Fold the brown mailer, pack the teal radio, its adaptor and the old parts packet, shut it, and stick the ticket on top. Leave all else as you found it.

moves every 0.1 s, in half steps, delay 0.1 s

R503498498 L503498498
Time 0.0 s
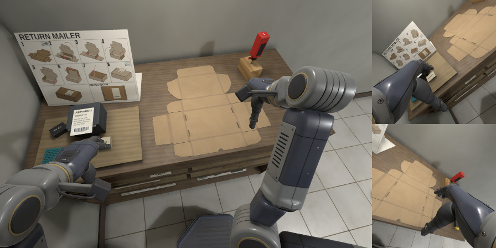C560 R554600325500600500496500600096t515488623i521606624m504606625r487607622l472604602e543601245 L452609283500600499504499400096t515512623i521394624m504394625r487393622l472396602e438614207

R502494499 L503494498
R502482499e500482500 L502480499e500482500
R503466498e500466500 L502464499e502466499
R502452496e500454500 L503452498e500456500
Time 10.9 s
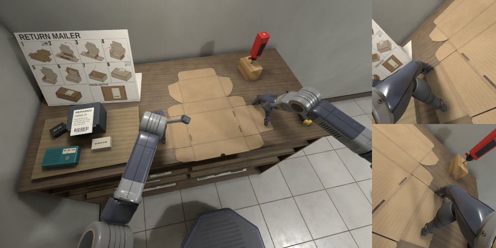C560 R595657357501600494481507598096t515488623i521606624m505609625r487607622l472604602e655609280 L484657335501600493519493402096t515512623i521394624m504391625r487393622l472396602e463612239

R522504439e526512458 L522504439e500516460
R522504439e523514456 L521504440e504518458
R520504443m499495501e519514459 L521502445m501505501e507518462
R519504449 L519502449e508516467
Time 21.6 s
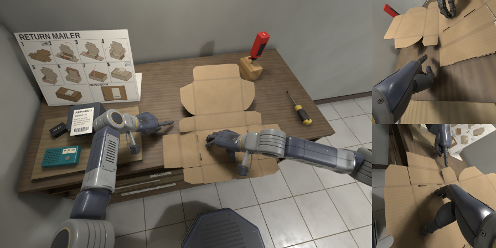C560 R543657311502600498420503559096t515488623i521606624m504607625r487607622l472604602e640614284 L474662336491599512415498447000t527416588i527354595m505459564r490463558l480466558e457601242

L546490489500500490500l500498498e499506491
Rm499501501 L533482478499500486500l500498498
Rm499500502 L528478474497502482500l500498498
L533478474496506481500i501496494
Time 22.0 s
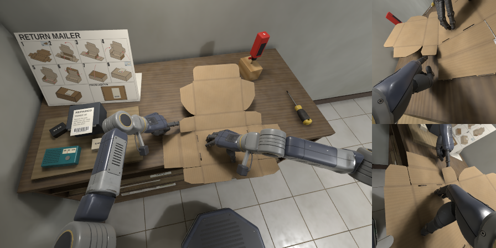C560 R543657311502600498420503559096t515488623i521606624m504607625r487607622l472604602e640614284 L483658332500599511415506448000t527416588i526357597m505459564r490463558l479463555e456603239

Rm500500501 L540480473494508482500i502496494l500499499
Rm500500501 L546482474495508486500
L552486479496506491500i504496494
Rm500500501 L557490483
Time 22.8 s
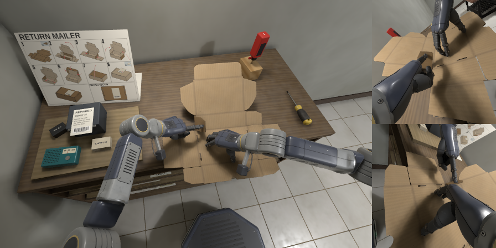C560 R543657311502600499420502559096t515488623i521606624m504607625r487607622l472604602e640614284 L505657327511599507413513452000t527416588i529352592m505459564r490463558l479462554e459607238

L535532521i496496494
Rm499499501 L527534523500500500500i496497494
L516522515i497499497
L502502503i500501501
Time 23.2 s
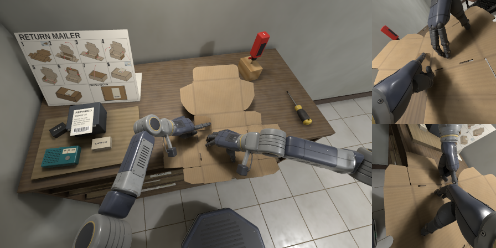C560 R543657311502600499420502559096t515488623i521606624m504607625r487607622l472604602e640614284 L511663331512599506413513452000t527416588i524350588m505459564r490463558l479462554e463609243

Rm499498500 L476476488i503501501
R502508496 L452456478i506500500e469482475
R502494496 L437454479i507499497
R504478499496498495500 L434464484i502500500
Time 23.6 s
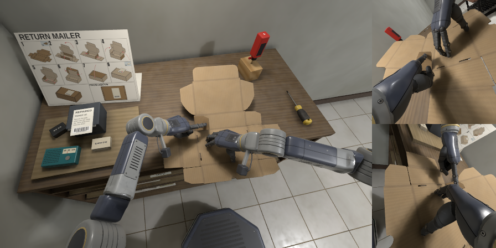C560 R543656311503600498420504559096t515488623i521606624m504607625r487607622l472604602e640614284 L502656328511599507413513452000t527416588i530352591m505459564r490463558l479462554e459606239

R516478515499478498500 L433476487498500497500i498501502
R532492531499458498500m500501500 L435490483495500494500i496501501
R541500539498450501500m501501500 L451498457488498487500i497501502e491496477
R541500542500450503500 L468502429481498477500i499503503e492506459
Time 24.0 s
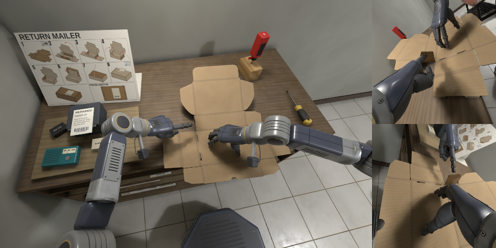C560 R549654317505600498407505537096t515488623i521606624m504606625r487607622l472604602e646608287 L489653322517598502414516451000t527416588i527354593m505459564r490463558l479462554e456605234

R540500540501450502500 L479504411479498471500e498518447
R534500537501452502500 L485506402478496469500i500502502e503524443
R521508522500470503500 L491508400475496469500e509524441
R508518504 L497514398474494467500e515526442
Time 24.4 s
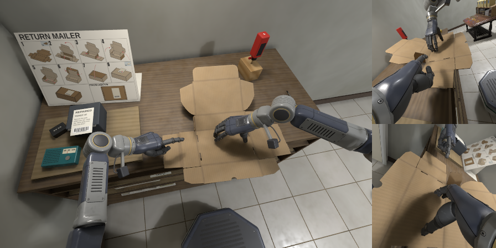C560 R555655325503600499400503506096t515488623i521606624m504606625r487607622l472604602e648603290 L486654301539591487421526445000t527416588i527357596m505459564r490463558l479462554e456610221

R503522498500498500500 L503520399472490468500e521528440
R502520499 L507528401469488471500e526528441
R503520498 L511532403469488471500e530528443
Rm499501501 L513534409469488471500e534528445
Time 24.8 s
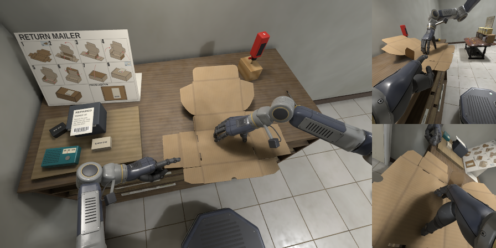C560 R555657325501600500400501506096t515488623i521606624m505606624r487607622l472604602e648604288 L487659279560575474433530432000t527416588i527357597m505459564r490463558l479462554e462616207

Rm499501501 L514542421472488476500e535526457
L513556436477490482500e532522472
L510576460485496489500e520518500
Rm499501502 L509584481e511514525
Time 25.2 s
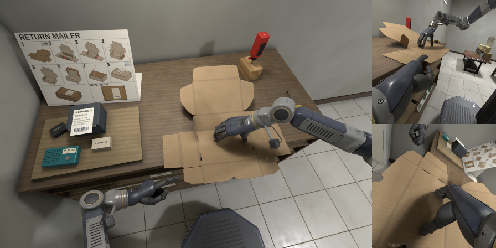C560 R555657325500600500400500505096t515488623i521606624m505606624r487607622l472604602e648605288 L490668265572562468443528423000t527416588i527357597m505459564r490463558l479462554e468620200

L507556492e505508521
hold
Rm498502502 L500502500
hold
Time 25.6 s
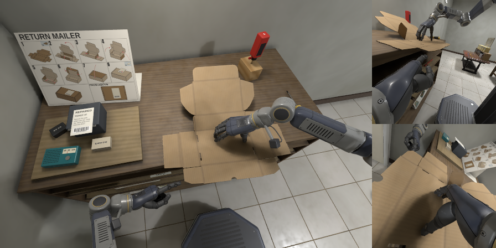C560 R555657325500600500400500505096t515488623i521606624m505605625r487607622l472604602e648605288 L491678264573560467442527423000t527416588i527357597m505459564r490463558l479462554e470622203

Rm498502501 L506500501500498500500
R500520497m498503501 L535500504
R500522497 L566498506
R503526498 L582496507e539520476
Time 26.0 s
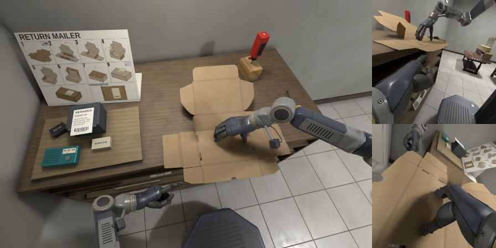C560 R555657325499600500400499505096t515488623i521606624m505605625r487607622l472604602e648605288 L496678264573560467443527423000t527416588i527357597m505460564r490463558l479462554e472624202

R503528498m497504501 L583498509e538518477
Rm497504501 L579494507e541518478
Rm497504501 L571488505498498501500e537514476
L557474503500494503500e511496467
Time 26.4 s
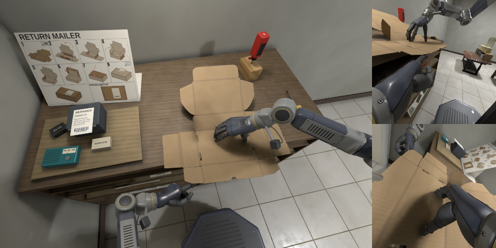C560 R555657325498600501400498505096t515488623i521606624m504605625r487607622l472604602e649606287 L516676265572561467443526422000t527416588i527357597m505459564r490463558l479462554e482628196

R502526499498502487500 L543460501498492504500e475474459
Rm497505501 L530450500498490504500i501499499e450458462
L526446506499490506500i503498498e444452471
R502528499 L523444515497488510500i506497497e443450483
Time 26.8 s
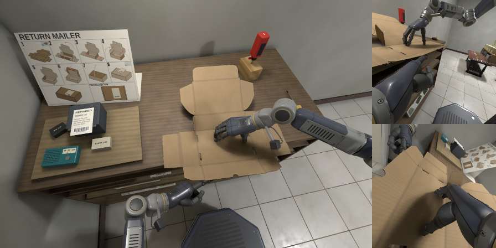C560 R555657325498600501400498506096t515488623i521606624m503607625r487607622l472604602e649606287 L524667266572564471448522418000t527416588i525359599m505460564r490463558l479462554e474621188

L519444523494484512500i507495494e436446494
L514448529491484519500i508494491e425438516
L510454535491486524500i505497495e426436537
L505460544493490528500i502496495
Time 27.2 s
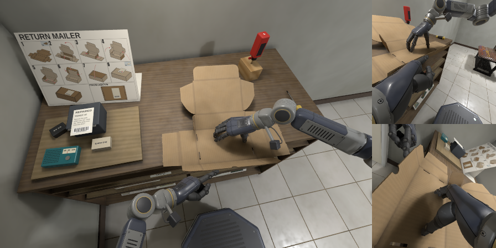C560 R555658325498600502400498506096t515488623i521606624m503608625r487607622l472604602e649606287 L527658270566570474453511412000t527416588i530358599m505459564r490463558l479462554e462611189

Rm499502501 L500470547495496531500i497496494
L494480549499500533500i492495494
L489490550501504532500i490496494
Rm500502501 L485500548502510530500i490494492
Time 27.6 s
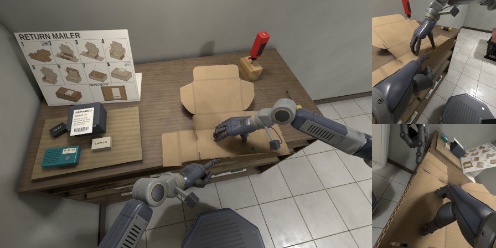C560 R555658325498600502400498506096t515488623i521606624m503608625r487607622l472604602e649606287 L526652279548583472453498412000t527416588i528359599m505459564r490463558l479462554e450599203

Rm500501502 L481508546504512532500i490493490
L480516544504512529500i493493491e489468577
L480520544502510523500i496496495e497478567
Rm499500502 L485514531501504514500i502500500
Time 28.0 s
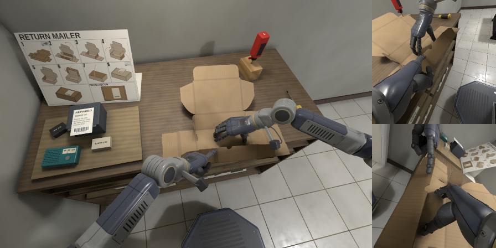C560 R555658325498600502400498507096t515488623i521606624m504608625r487607622l472604602e649606287 L523653288527592471445490417000t527416588i522353592m505459564r490463558l479462554e446592221

L489508508501498504500i506503505
L488504477502496489500i508504506
Rt499500500 L487502448506496474500i506506507
R501524494m499500502 L481508437512500469500i502507507
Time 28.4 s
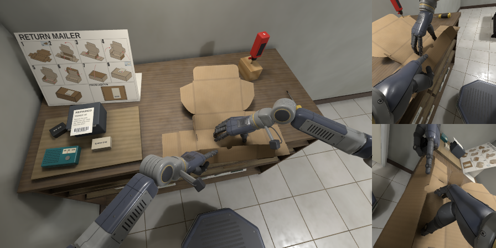C560 R555658325498600501400498507096t516488623i521606624m504607625r487607622l472604602e649606287 L522654287530592474445495417000t527416588i532356597m505459564r490463558l479462554e446593220

R501520494 L475516442515504469500i495501501e531532383
R502518496 L465528452518508474500i490497496e540532402
R502516496 L454538461522512479500i490495494
Rm500499501 L439538475523516488500i497497496
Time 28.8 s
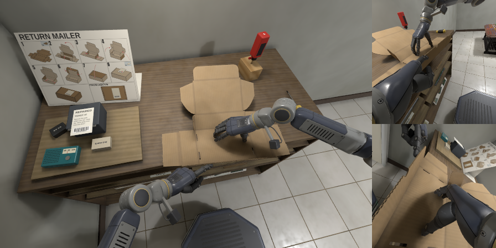C560 R555657325499600501400499507096t515488623i521606624m504608626r487607622l472604602e649605288 L515659274550586485442520421000t527416588i524358598m505460564r490463558l479462554e455603191

Rt501500500 L425534488525520497500i503499499
L413532499525522504500
L413528507525522507500e495506524
Rm500498502 L446516505515514504500
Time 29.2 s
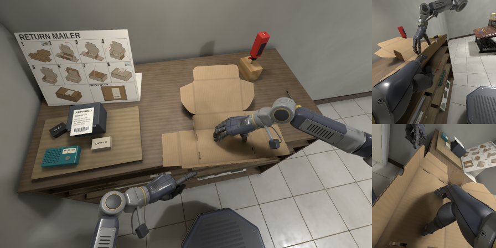C560 R555657325500600501400499507096t515488623i521606624m504607625r487607622l472604602e648605288 L499665274548587494432533434000t527416588i526357596m505460564r490463558l479462554e459607189

L481504501504506502500
hold
L502500499
Rm500498501
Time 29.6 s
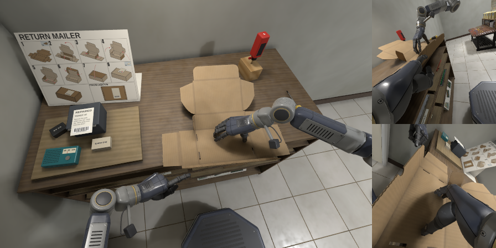C560 R555657325499600501400499507096t515488623i521606624m504607625r487607622l472604602e648605288 L495666274547588495429535439000t527416588i526357597m505459564r490463558l479462554e458607192

hold
L500502500
Rm500497502 L498504501
hold
hold
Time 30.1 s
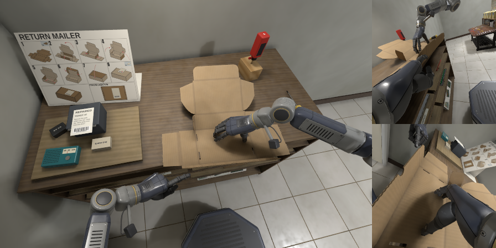C560 R555657325500600501400500507096t515488623i521606624m504607625r487607622l472604602e648605288 L494667274547588495429534439000t527416588i526357597m505460564r490463558l479462554e458607192

hold
L490492527503508508500
L480484557506516515500
L480478567507520520500e462472580
Rm501496501 L487476564508522524500
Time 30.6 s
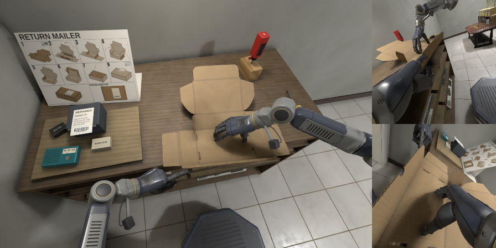C560 R555657325500600501400500507096t515488623i521606624m504607625r487607622l472604602e648605288 L491664282540591494422531446000t527416588i527357597m505460564r490463558l479462554e453604203

L493476558509524526500
L498478551511524525500i499500500
L503480548513522525500i498501501
L509480546512522523500i497501502e486466559
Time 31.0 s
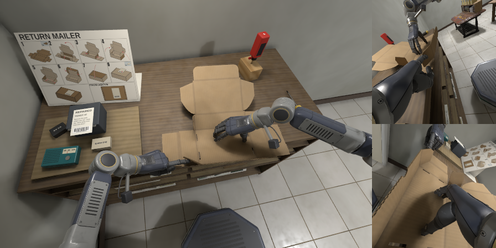C560 R555657325500600501400500507096t515488623i521606624m504607625r487607622l472604602e648605288 L489660293524597494410520461000t527416588i527357597m505460564r490463558l479462554e449599215

Rm500496502 L515480544509522523500i496502503
L521484542509518519500i497501501
Rm500496503 L535492534507512512500i498498497
L544500527i500494493
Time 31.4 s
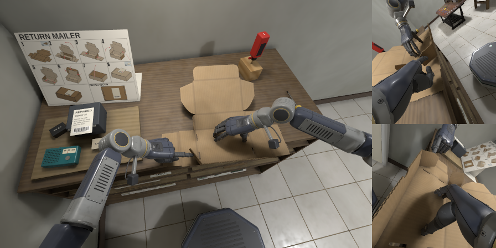C560 R555657325500600501400500507096t515488623i521606624m504607625r487607622l472604602e648605288 L492656304506600500403506479000t527416588i525360601m505460564r490463558l479462554e447592230

L555506514i503493491e509500533
L560510504500500500500i505494492
L556512489i506496495
L551514478i504500501
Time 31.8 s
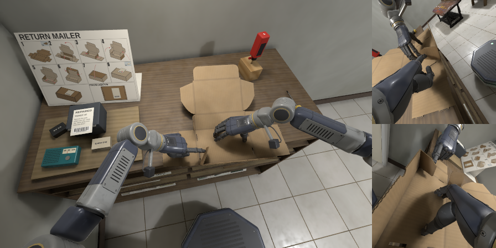C560 R555657325500600501400499507096t515488623i521606624m504607626r487607622l472604602e648605288 L502657307505600501402505480000t527416588i527353592m505459564r490463558l479462554e449592234

L542516469i501506508
L532516466i497509511
L518510477i495504505
L502500493i494495494
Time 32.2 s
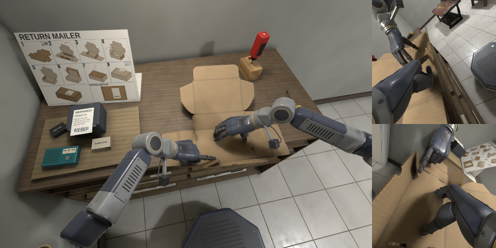C560 R555657325499600501400499507096t515488623i521606624m504607626r487607622l472604602e648605288 L512661301505600501402505480000t527416588i529359600m505459564r490463558l479462554e449595232

L475488516i495495494
Rm500495501 L448476533i498496494e493478515
L435472530i503496495
L433474520i504500499
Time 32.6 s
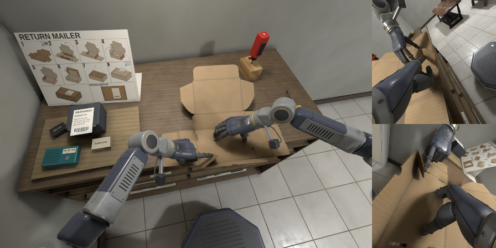C560 R555657325499600501400499507096t515488623i521606624m504607625r487607622l472604602e648605288 L507658304505600501402505480000t527416588i522356596m505459564r490463558l479462554e449594233

R504516495 L431480501500498500500i504502502
L435488483496496498500i502501501
L452500471490492493500i501497495e493498473
Rm501495502 L470510465484488485500e498506477
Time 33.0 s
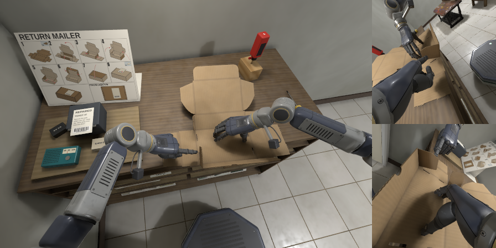C560 R555657325500600501400500507096t515488623i521606624m504607625r487607622l472604602e648605288 L491654304506600499403506478000t527416588i526357598m505460564r490463558l479462554e446591227

L482516461481486481500e502514476
L488518459479484481500i501497496
Rm500495503 L492518459477482479500
L492518459477482479500
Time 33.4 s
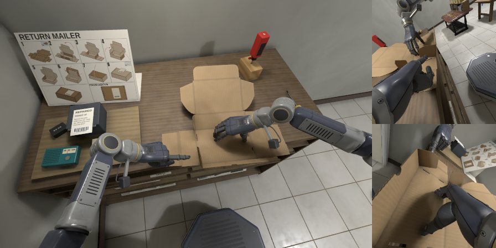C560 R555657325500600501400500507096t515488623i521606624m504607625r487607622l472604602e648605288 L487657296519597488407514467000t527416588i526356596m505460564r490463558l479462554e447594223

L492516459477482479500i500499498
L494516458477482479500
L496514458477484479500
L496512458477484479500e507514475
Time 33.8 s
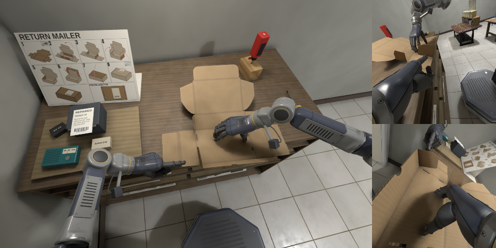C560 R555657325500600501400500507096t515488623i521606624m504606626r487607622l472604602e648605288 L486660286537590476415522451000t527416588i527356596m505459564r490463558l479462554e449599216

L498512460479482478500i500497496e507512475
L498510460479482478500
Rm501495501 L498508460477484479500
L499508461479484481500
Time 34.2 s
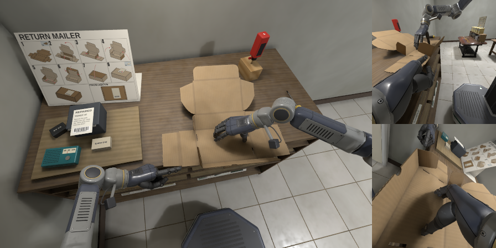C560 R555657325500600501400499507096t515488623i521606624m504606626r487607622l472604602e648605288 L486662277555578469427526437000t527416588i527355596m505459564r490463558l479462554e451602210

L499504476486490488500i500499498
hold
hold
hold
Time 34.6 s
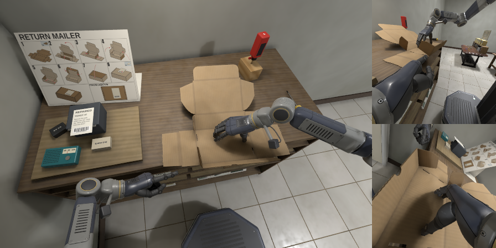C560 R555657325500600501400500507096t515488623i521606624m504606625r487607622l472604602e648605288 L486663271564568465434526429000t527416588i526356597m505459564r490463558l479462554e453605206

L496490542i501497496
L493480585e489490580
L493476602e492484598
L492478600501500502500i500499498e500482599
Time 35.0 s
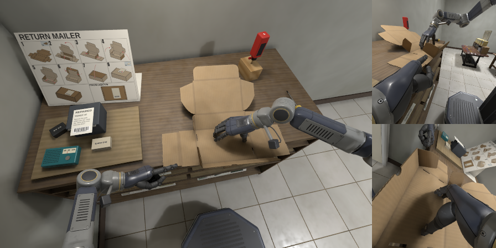C560 R555657325500600501400500507096t515488623i521606624m504606625r487607622l472604602e648605288 L485661280564569465434526429000t527416588i527355595m505459564r490463558l479462554e452604215

L489478593503500508500e503476589
L484480583505500516500e503470575
L479482570508500529500e497464550
Rm500495503 L477484559514500539500i500497496e488458528
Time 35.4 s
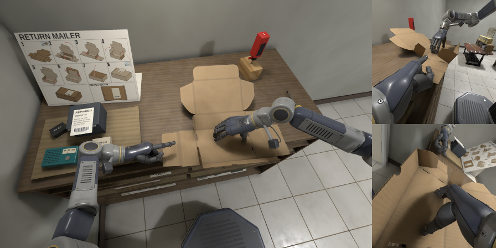C560 R555657325500600501400500507096t515488623i521606624m504606625r487607622l472604602e648605288 L481656303558575467432521430000t527416588i527356597m505459564r490463558l479462554e451597237

L474484549517502547500e481452509
L474484542517502554500e477446499
L476484538519502556500e478444497
L477484537519502556500i500499498e481442501
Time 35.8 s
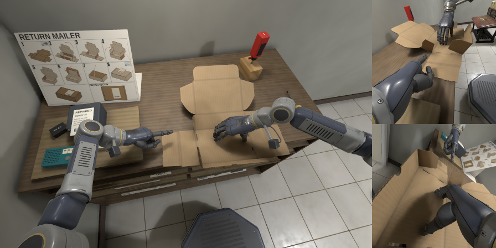C560 R555657325500600501400500507096t515488623i521606624m504606626r487607622l472604602e648605288 L475654313531592475426506432000t527416588i527355595m505459564r490463558l479462554e448588238

L482486536519502556500e486442505
Rm500495501 L486488532518502551500e491444511
L492502526514502539500
R504514495 L496520518510502527500i501497496
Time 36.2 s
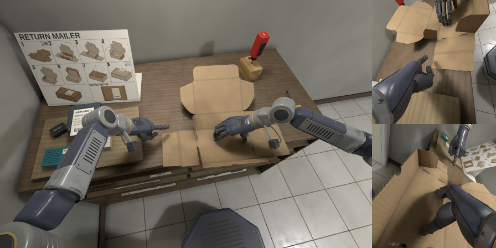C560 R555657325500600501400499507096t515488623i521606624m504606626r487607622l472604602e648605288 L469651321490599487427484433000t527416588i526356597m505459564r490463558l479462554e445576239

R504498495m500495502 L499538508506500515500
R504482495 L500548500502500506500
R502480496 L501532484i500499498
Rm500502499 L503510470e493498480
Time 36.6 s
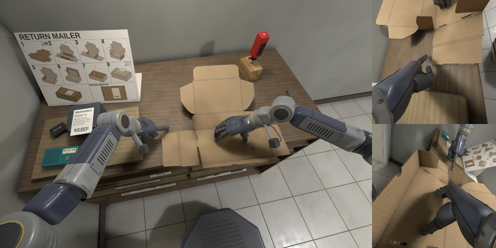C560 R555656325502600500400502506096t515488623i521606624m504603627r487607622l472604602e648604289 L468659324477597492429478433000t527416588i527354595m505459564r490463558l479462554e446576241

Rm500504498 L504498462i501498496e489490475
L506498461i502496494e491492477
L505500466i502496494
L505500469
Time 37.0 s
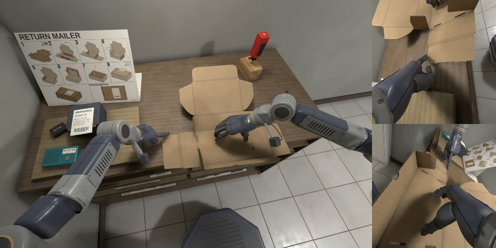C560 R555654325504600500400504506096t516488623i521606624m504605625r487607622l472604602e648603290 L469660317477597492429478433000t527416588i527354594m505459564r490463558l479462554e444575236

L503500480500500500500i500499499
Li499500500
Li499501501
L503498498i499502503
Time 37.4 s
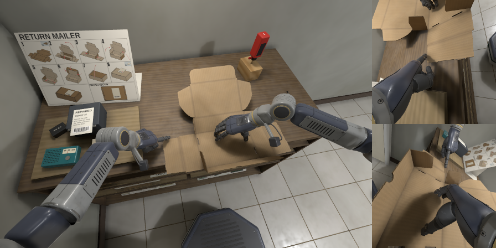C560 R555654325504600500400504506096t516488623i521606624m504606625r487607622l472604602e648603290 L469660313477597492429478433000t527416588i527353592m505459564r490463558l479462554e443575232

Li500503504
R505498496500498500500 L500494497
R511498487500492500500 L500470497i501501500
R516500481500488500500 L502448499
